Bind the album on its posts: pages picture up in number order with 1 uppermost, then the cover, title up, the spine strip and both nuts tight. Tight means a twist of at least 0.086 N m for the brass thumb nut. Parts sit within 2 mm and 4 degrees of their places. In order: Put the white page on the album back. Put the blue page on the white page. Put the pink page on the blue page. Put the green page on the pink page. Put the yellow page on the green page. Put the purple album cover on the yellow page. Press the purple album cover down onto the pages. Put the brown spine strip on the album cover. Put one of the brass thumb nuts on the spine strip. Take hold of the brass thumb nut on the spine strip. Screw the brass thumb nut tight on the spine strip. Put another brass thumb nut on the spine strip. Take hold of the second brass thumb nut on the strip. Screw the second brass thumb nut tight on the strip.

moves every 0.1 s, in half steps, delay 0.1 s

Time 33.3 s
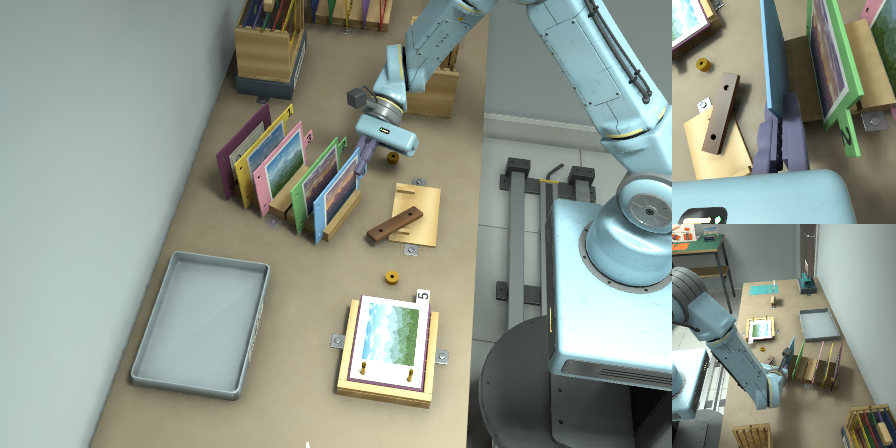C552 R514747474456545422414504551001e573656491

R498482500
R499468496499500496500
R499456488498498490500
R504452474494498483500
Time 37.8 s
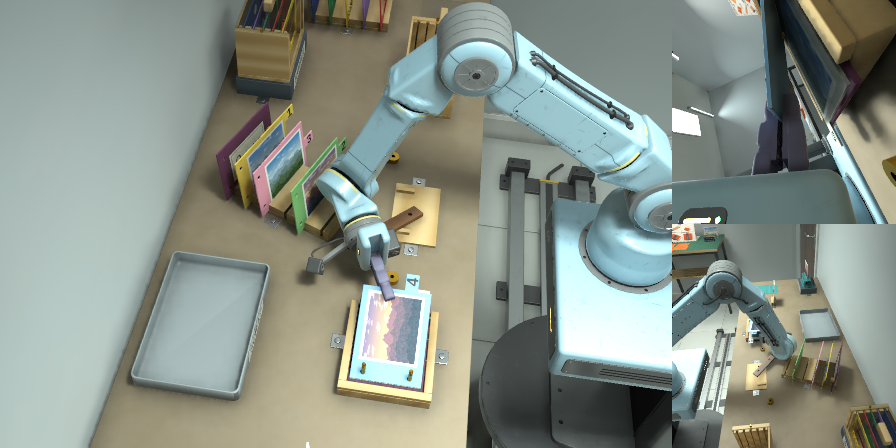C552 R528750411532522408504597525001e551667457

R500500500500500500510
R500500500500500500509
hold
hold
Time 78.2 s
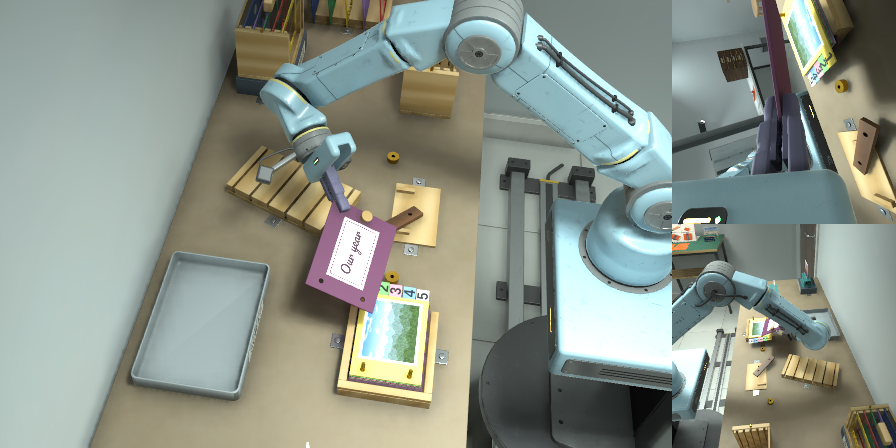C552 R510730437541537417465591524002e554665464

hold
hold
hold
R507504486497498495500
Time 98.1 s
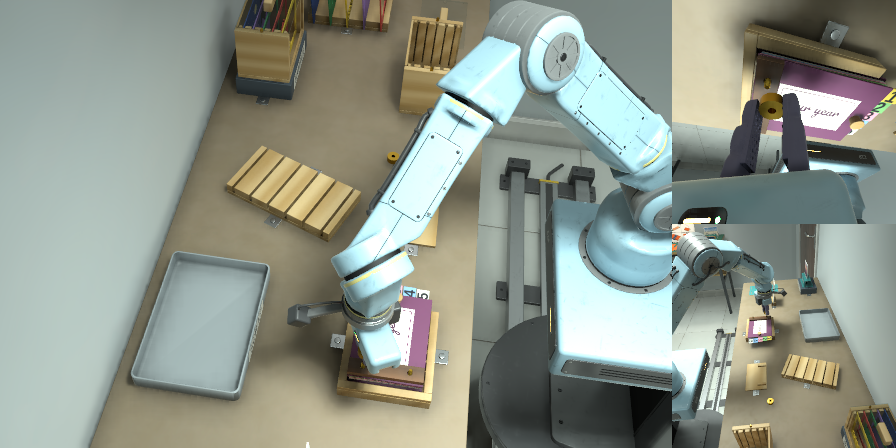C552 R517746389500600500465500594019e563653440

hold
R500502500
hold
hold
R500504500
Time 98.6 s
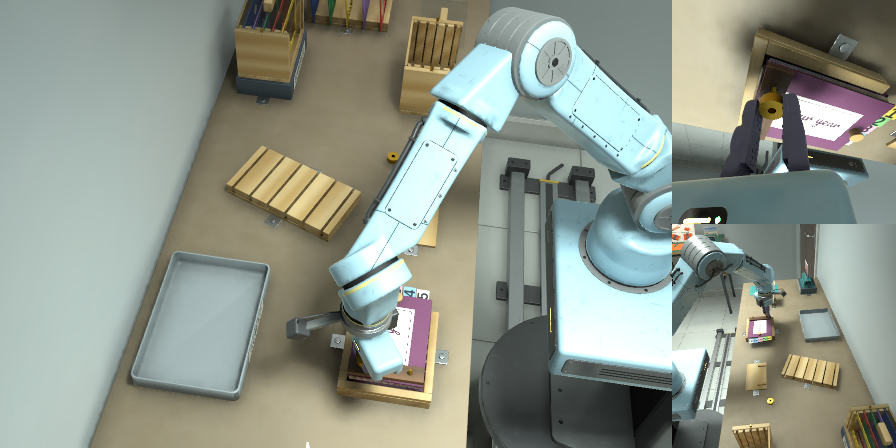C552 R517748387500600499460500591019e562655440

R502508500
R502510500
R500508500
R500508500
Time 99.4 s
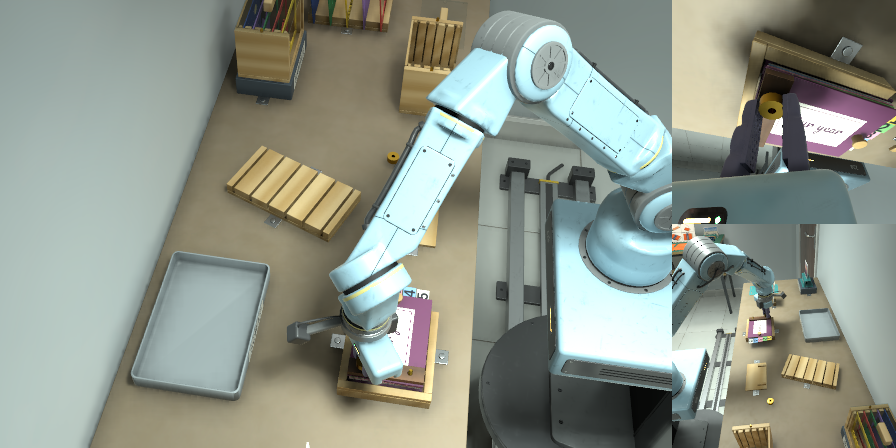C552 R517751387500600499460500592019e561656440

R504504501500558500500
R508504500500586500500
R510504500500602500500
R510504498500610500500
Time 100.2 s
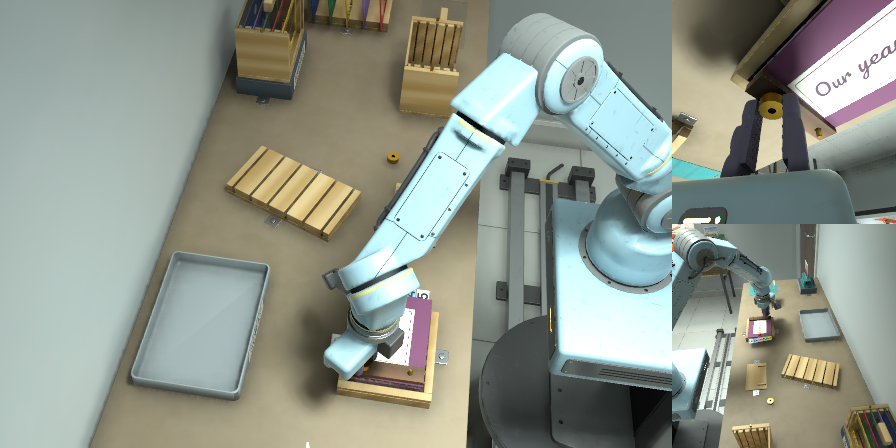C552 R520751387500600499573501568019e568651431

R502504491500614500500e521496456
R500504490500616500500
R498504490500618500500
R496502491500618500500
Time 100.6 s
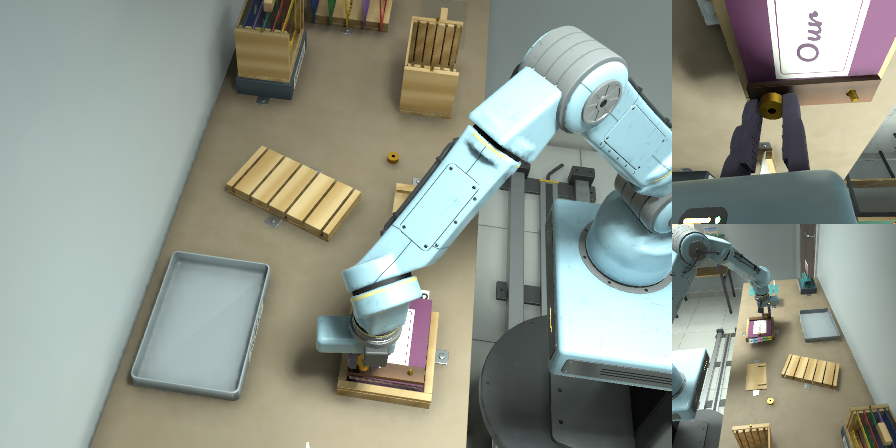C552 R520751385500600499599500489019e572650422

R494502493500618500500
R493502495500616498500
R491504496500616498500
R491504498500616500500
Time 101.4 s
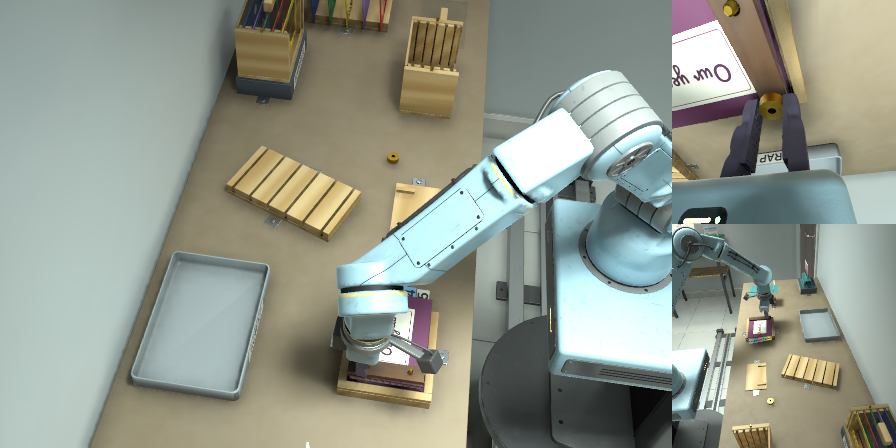C552 R517751383500600499469499405019e579653406

R494502508500614500500
R496502509500616500500
R496502509500616500500
R500502510500618500500
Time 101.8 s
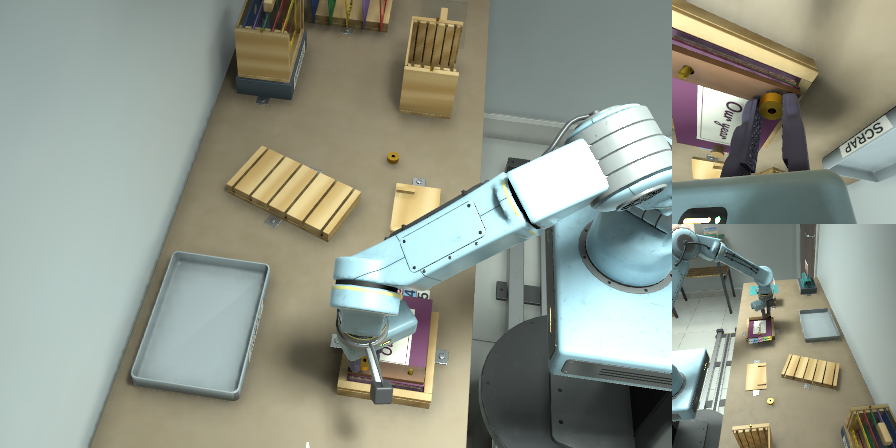C552 R516751384500600499407500463019e583656397

R502502510500618500500
R504502509500616500500
R506502507500612500500
R508502506500616500500
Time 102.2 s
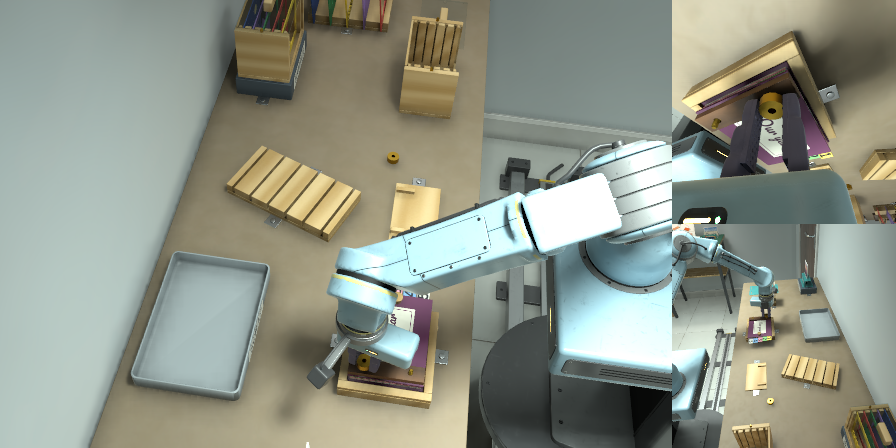C552 R516752386501600499413501549019e587661388

R507502505500614500500
R509502502500614500500
R511502502500616500500
R508502500500602500500
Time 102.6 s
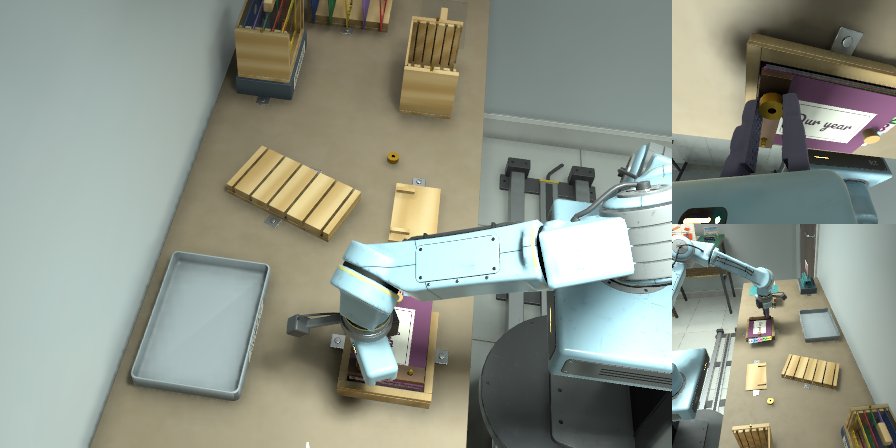C552 R518752388501600499483501598019e591668379

R506502499500580500500e518556453
R503502497500552500500
Re506524482
hold
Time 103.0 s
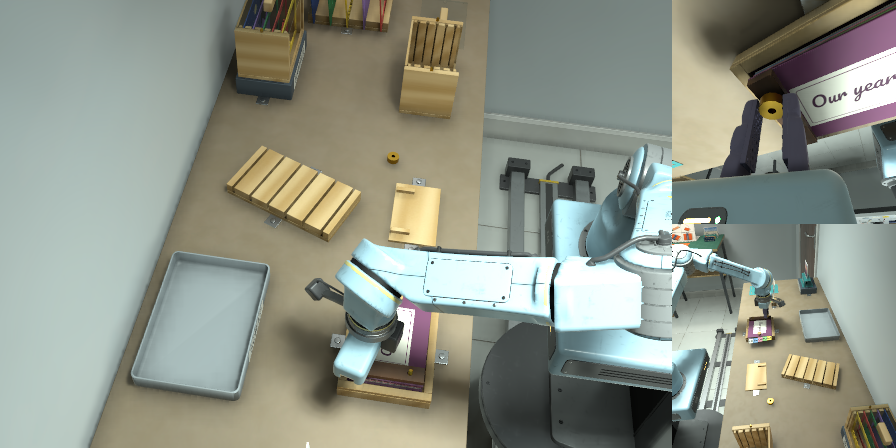C552 R519752387501600499543501590019e595678370

R500502500500500500500
hold
R500502500500500500512
hold
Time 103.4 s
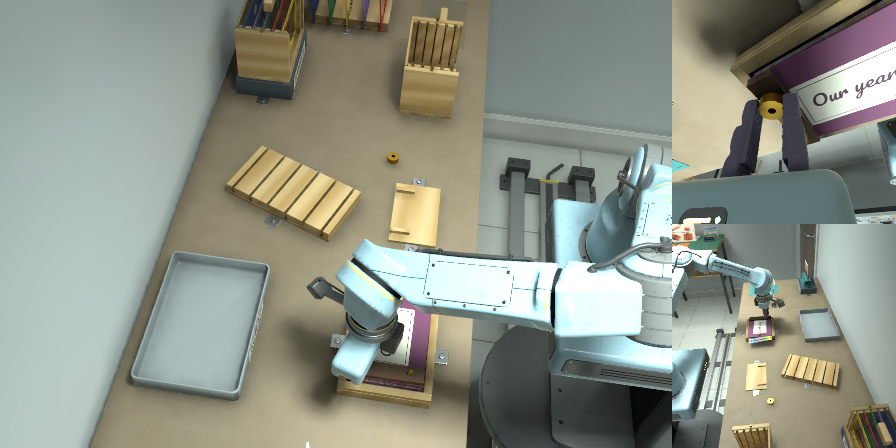C552 R519752387501600499545501589019e595679369

hold
R500500500
R500500500500498500500
R498500502500478500500
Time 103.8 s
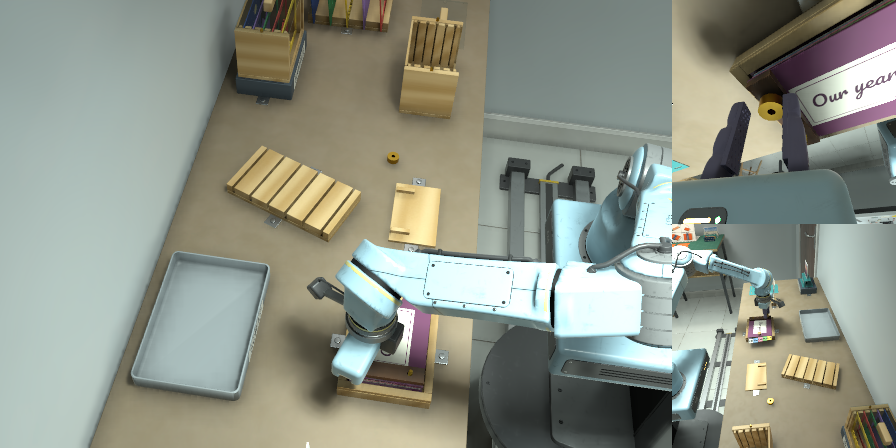C552 R519752387501600499545501589031e595679369

R495498507500450500500
R492498510500422500500
R488498509500398500500
R486500501500386500500
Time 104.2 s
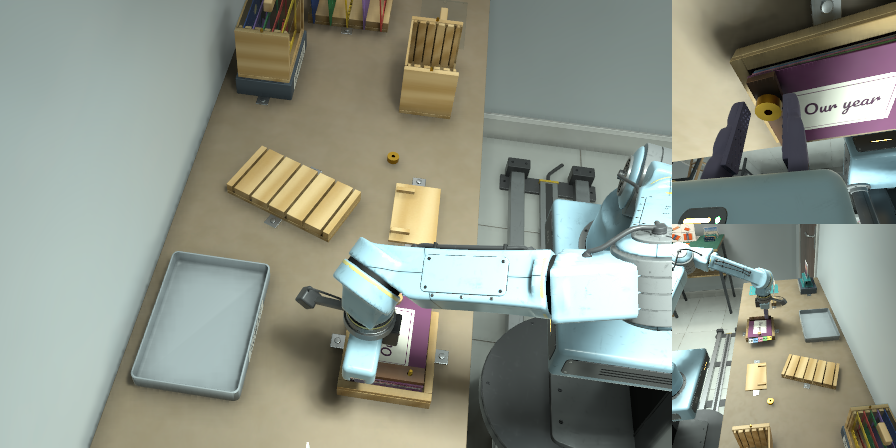C552 R518752389501600499511501599031e593674373

R485500495500384500500
R488500490500384500500
R490498490500384500500
R491498488500384500500
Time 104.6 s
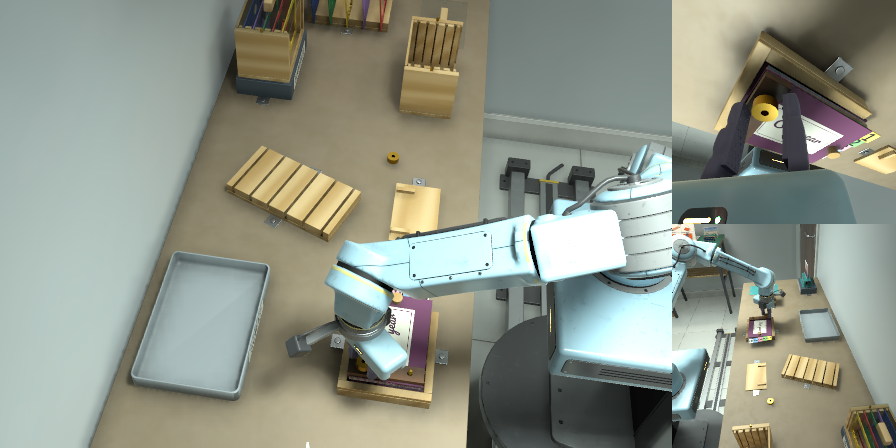C552 R515752388501600499431501572031e588665383

R495500485500384498500
R498500484500386498500
R501500485500386500500
R505500487500386500500e489482531
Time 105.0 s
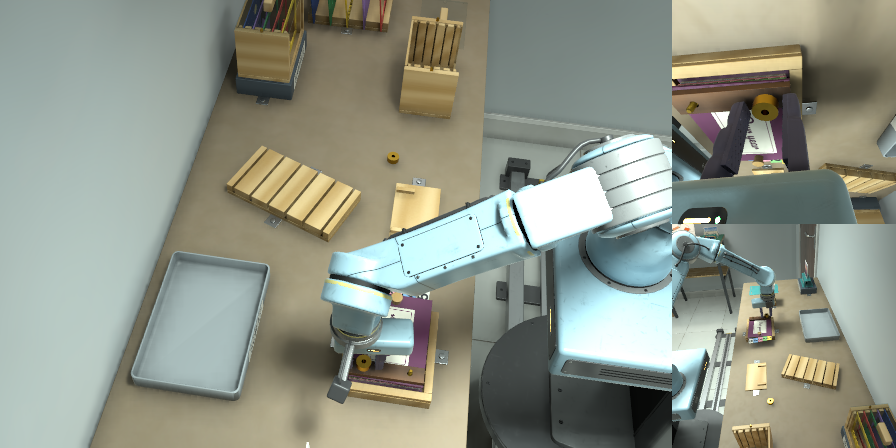C552 R514752385501600499400501491031e583660393

R509500486500386500500e490484529
R511500487500384500500e489484533
R513500493500386500500e489484535
R514500497500388498500
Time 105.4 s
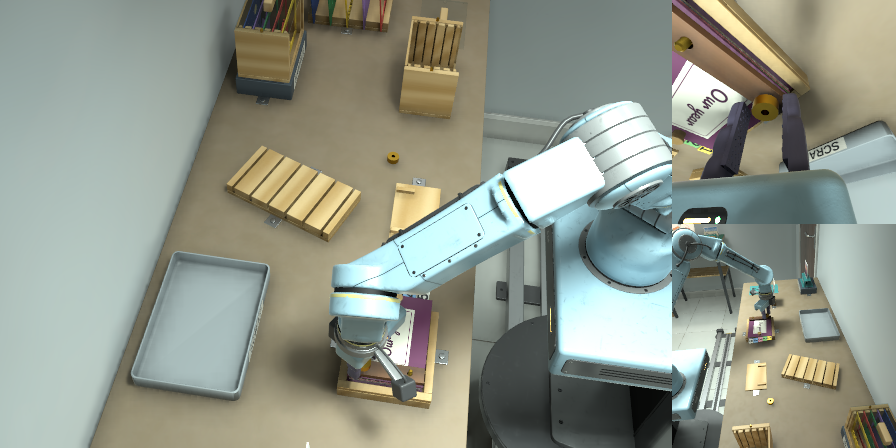C552 R516752382500600499444499417031e581656400

R516500498500384498500
R515500501500386500500
R515500505500386500500
R514500507500386500500
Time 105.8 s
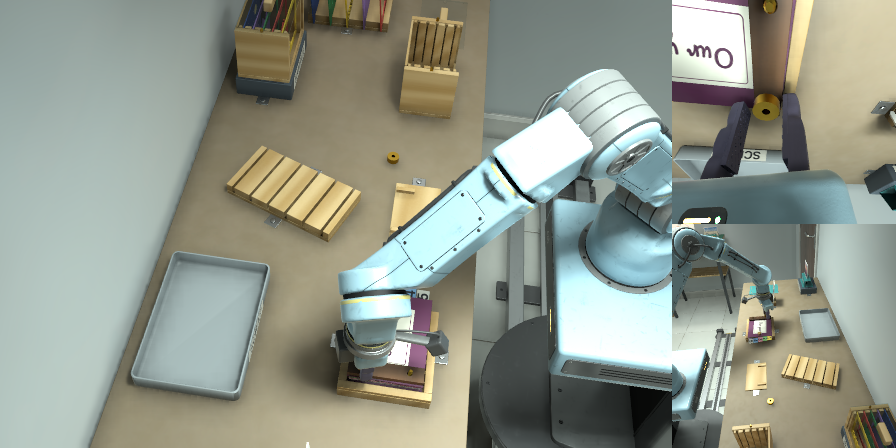C552 R519751381500600499528499404031e578652409

R510500510500384500500
R509500512500384500500
R505500515498384500500
R504500516500386500500e486496538
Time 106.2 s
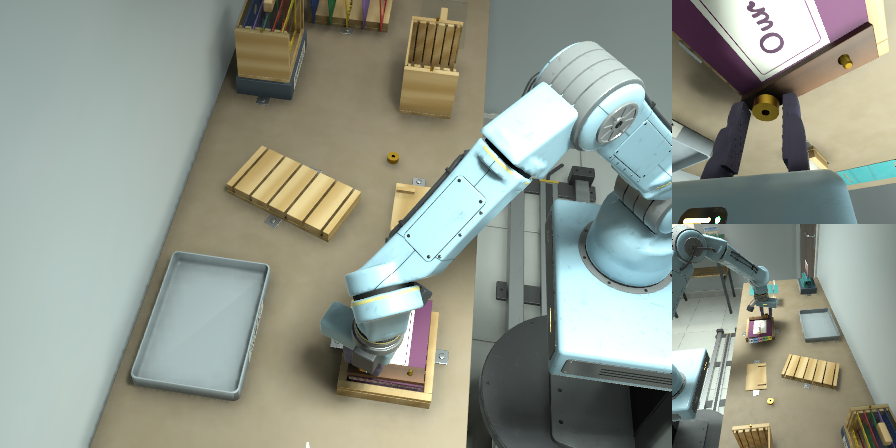C552 R521751383500600500592500461031e575650418

R500500516500384500500e485500534
R495500513500384498500
R490500512500390498500
R489500507500402500500
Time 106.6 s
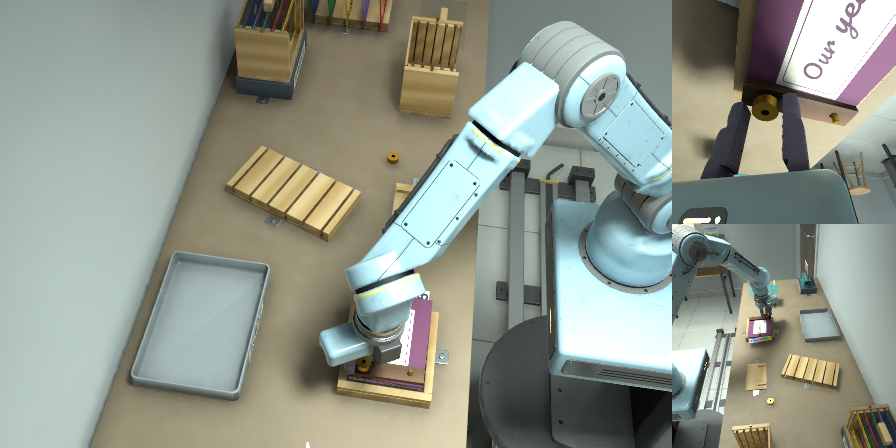C552 R521751387500600500588500547031e571650426

R490500502498418500500
R492500500500446500500
R496500499500478500500
hold
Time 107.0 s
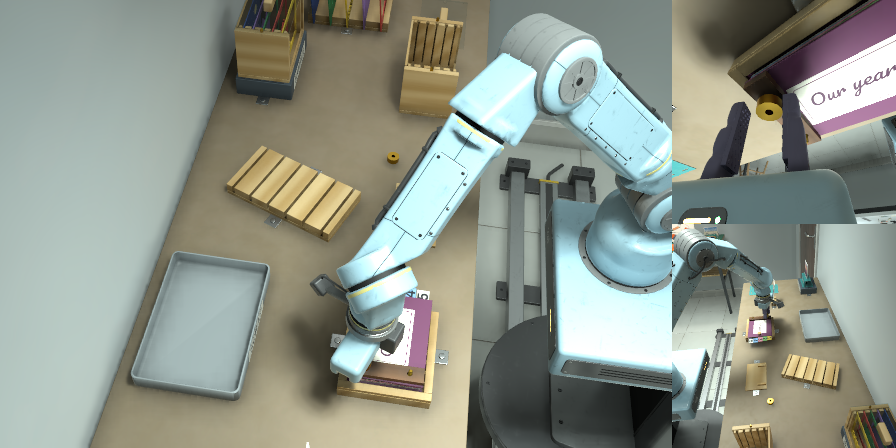C552 R519751388500600500546500589031e567652432

hold
R500500502500500500468
hold
R500500500
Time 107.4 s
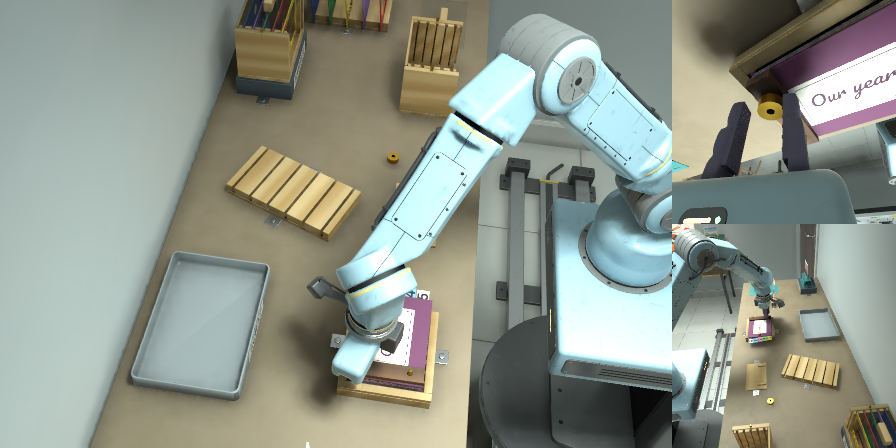C552 R519751387500600500544500590029e567652432

hold
R500502500500502500500
R502500498500518500500
R503500495500544500500
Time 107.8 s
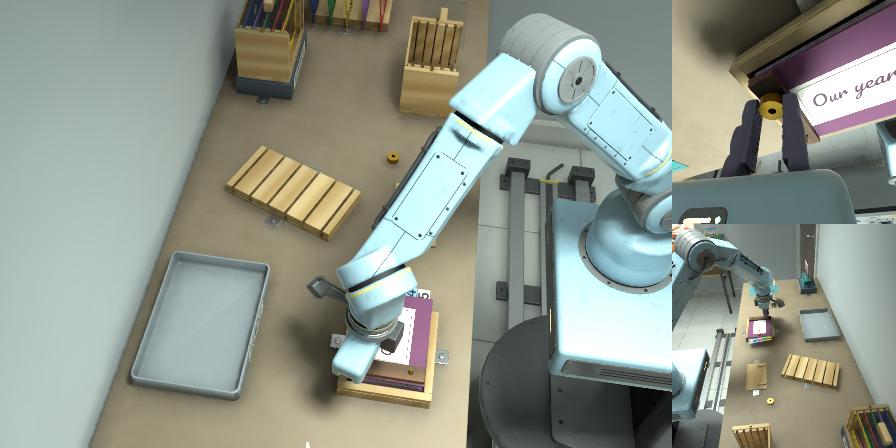C552 R519751388500600500544500590019e567652432

R505500493500572500500
R505500493500594500500
R505500493500606500500
R504500491500608500500
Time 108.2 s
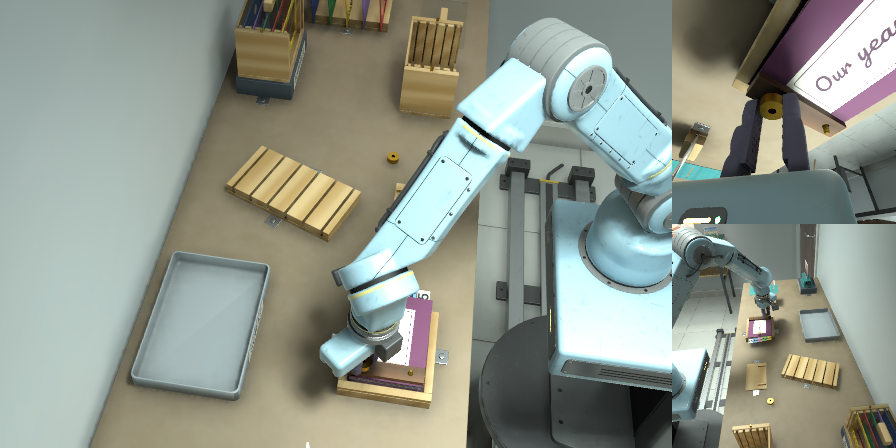C552 R520751386500600499582500557019e570651428

R502500491500608500500
R500500492502608500500
R498500492502610500500e518502455
R496500491500610500500
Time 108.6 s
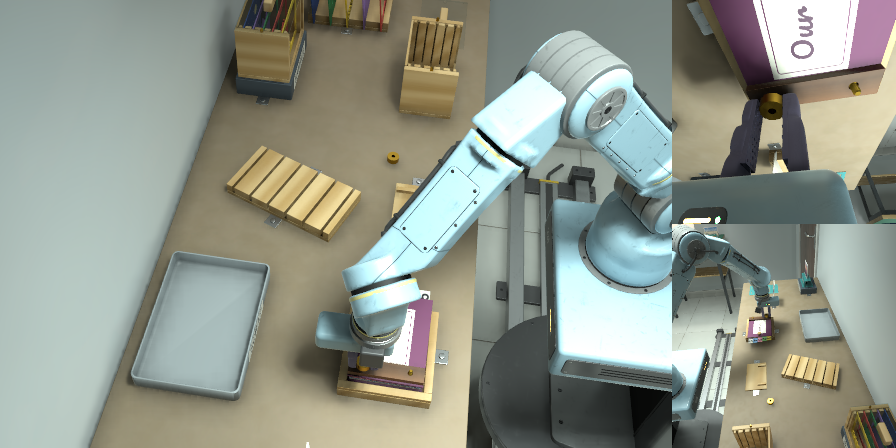C552 R520751384500600499597500477019e574650420

R494500493500610500500
R492500494500610500500
R491500496502610500500
R491500498500608500500
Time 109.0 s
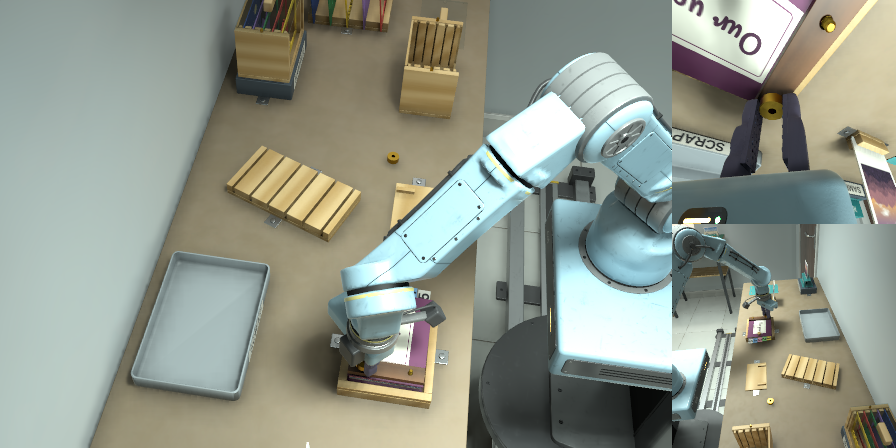C552 R519751383500600499547499412019e577651411

R490500500500608500500
R490500502500608500500
R491500504500608500500
R493500506500608500500e515518458
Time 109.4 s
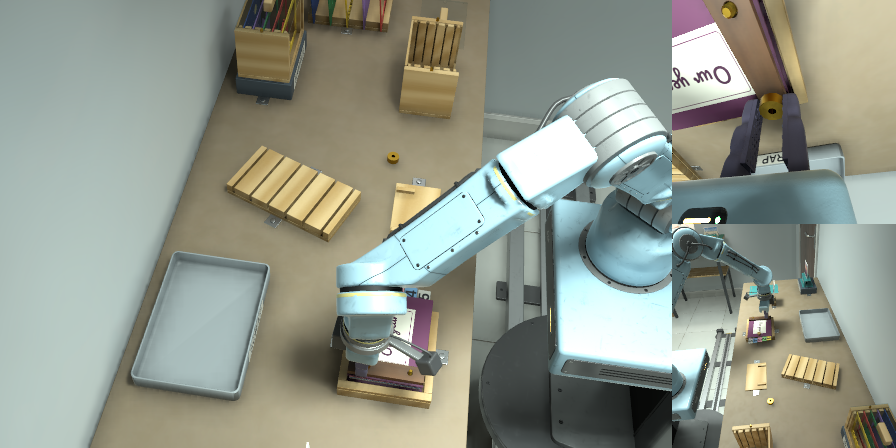C552 R517751383500600499466499406019e580654404

R494500508500608500500
R495500507502608500500
R498500509500610500500
R500500508500608500500
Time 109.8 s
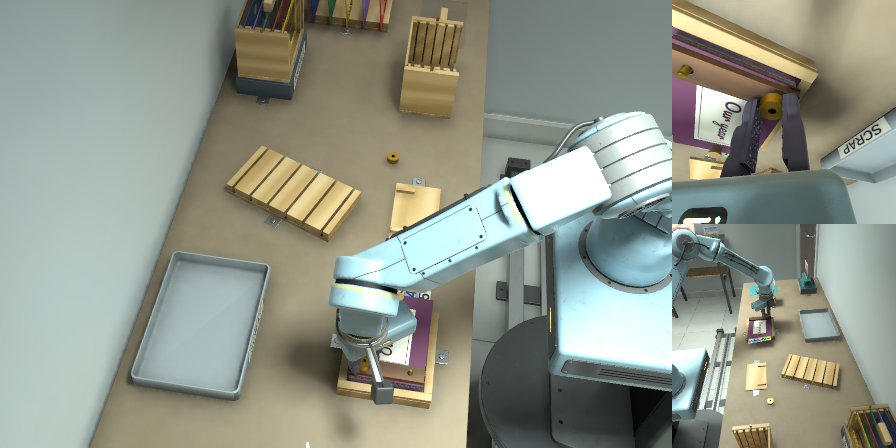C552 R516752384500600499408500462019e583657395

R500500510500610500500
R502500510500610500500
R504500509500610500500
R506500507500608500500
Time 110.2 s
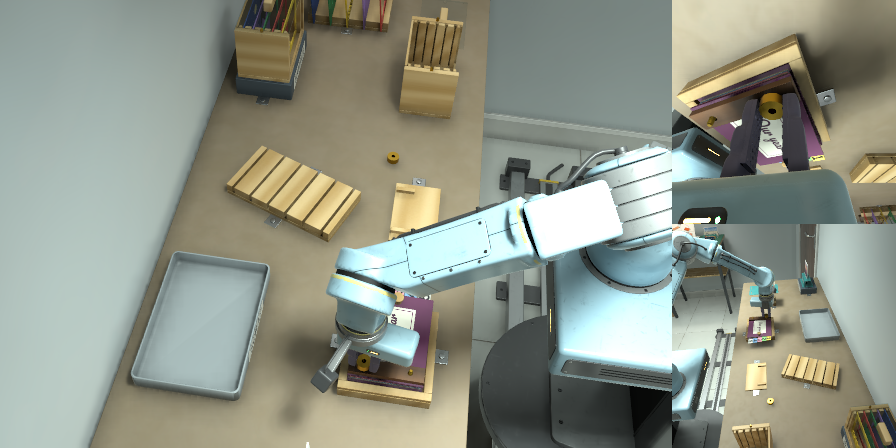C552 R516752386500600499410501543019e587662387

R507500505500610500500
R509500504500608500500
R511500502500610500500
R510500500500608500500e520548454
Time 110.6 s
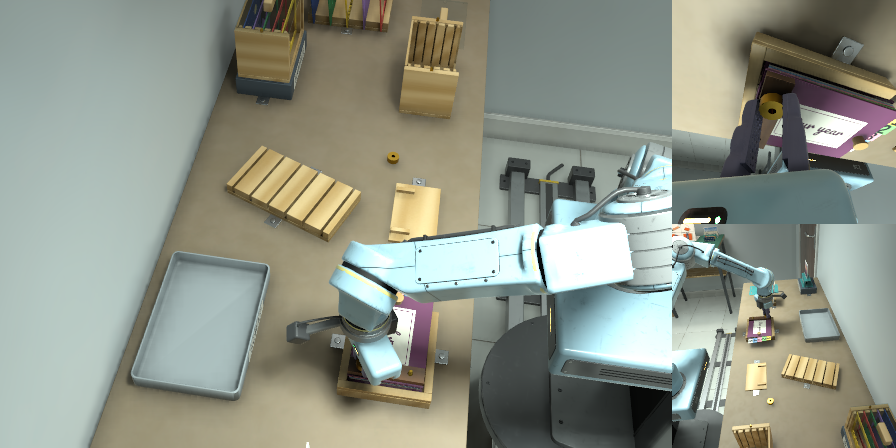C552 R517752388501600499471501596019e591669378

R508500500500596500500
R506500499502580500500e514554460
R504500499500550500500e511548467
R503500497500522500500
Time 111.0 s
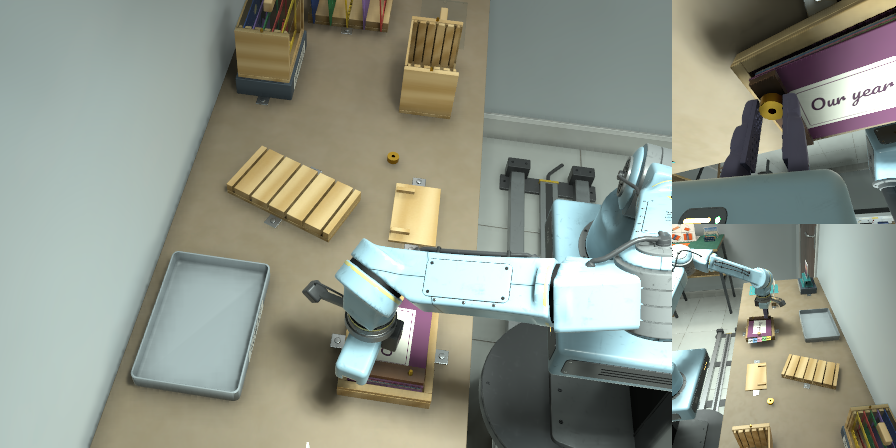C552 R519752388501600499542501591019e595679369

hold
hold
R498500502500498500512
hold
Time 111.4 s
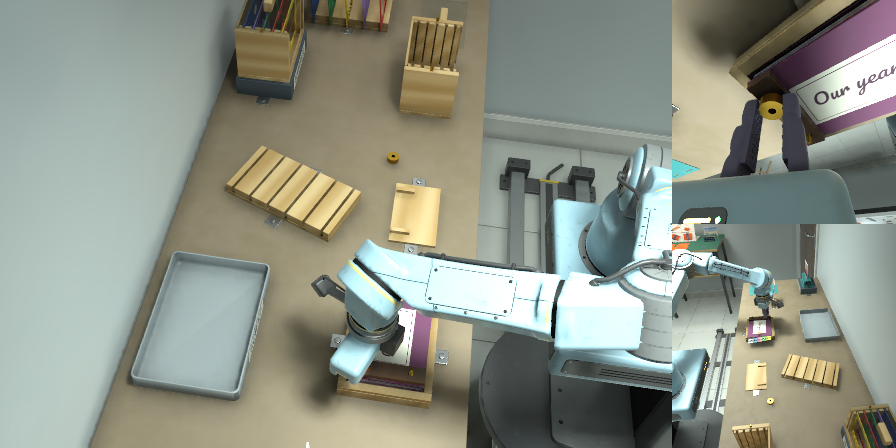C552 R519752387501600499551501586019e596683367

R500500500
hold
R500500500500494500500
R499500504500470500500
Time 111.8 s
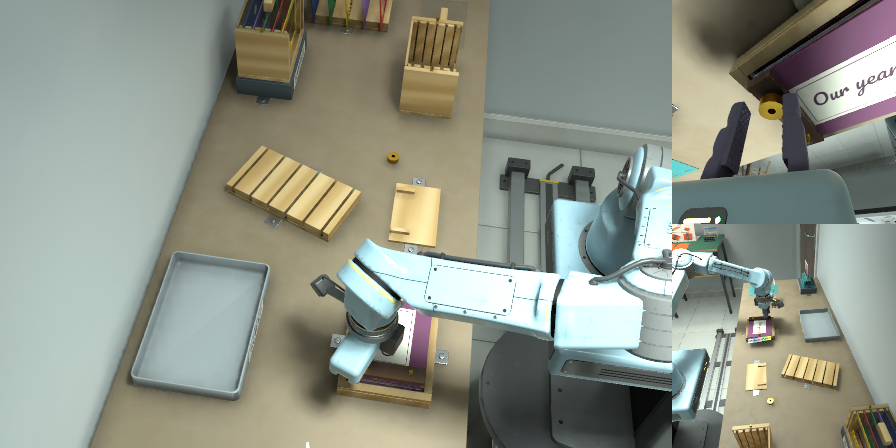C552 R519752387501600499550501586031e595683367

R496500509500440500500
R492498510500412500500
R487498507500390500500
R486500501500386500500
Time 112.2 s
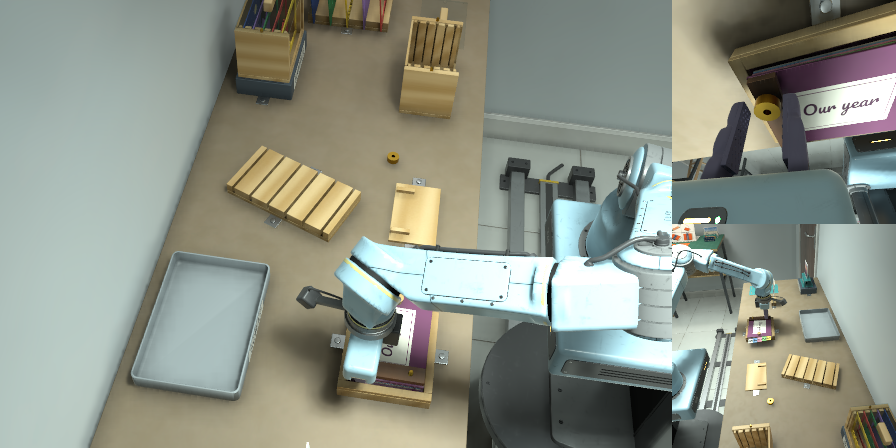C552 R518752389501600499510501600031e593676372

R485500495500384500500
R486500491500386500500
R490500490500384500500
R491498488500384500500
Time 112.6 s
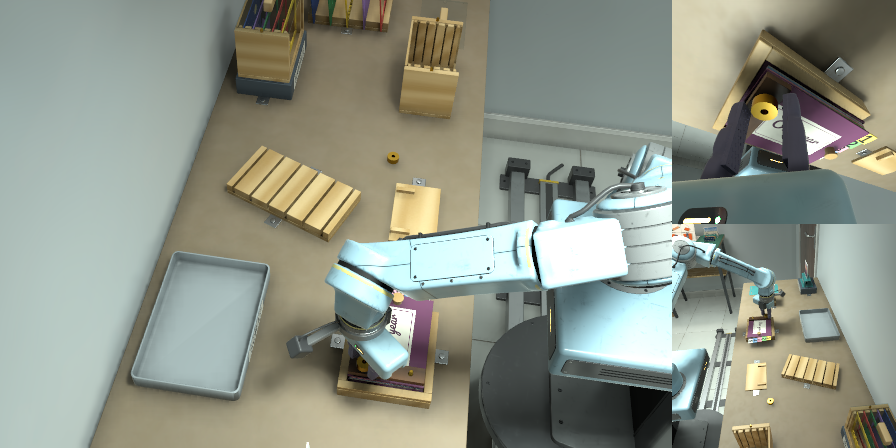C552 R515752388500600499429501571031e588667382

R495498485500386500500e483478535
R498500484500388498500
R502500483500386498500
R505500487500384500500
